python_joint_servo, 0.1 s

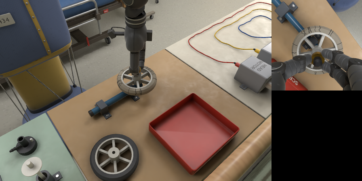R joints 129 -2 -112 103 -57 33 63, 609 223 883, -1 0 -100, -69 72 0, 18, tips 0 -21 176, 15 19 177, -15 19 177. Torso joints 456. Camera 1031 -122 1384, -52 41 -75, 64 76 -2
arm.servo_j([2.251, -0.037, -1.963, 1.804, -1.002, 0.572, 1.108])
arm.gripper.move(0.018)
arm.move_thumb(0.000, -0.021, 0.176)
arm.move_index(0.015, 0.019, 0.177)
arm.move_middle(-0.015, 0.019, 0.177)
torso.move(0.456)

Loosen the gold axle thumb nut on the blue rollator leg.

arm.servo_j([2.295, -0.050, -2.012, 1.813, -0.921, 0.594, 0.683])
arm.gripper.move(0.002)
arm.move_thumb(0.000, -0.004, 0.169)
arm.move_index(0.015, 0.007, 0.173)
arm.move_middle(-0.015, 0.006, 0.173)
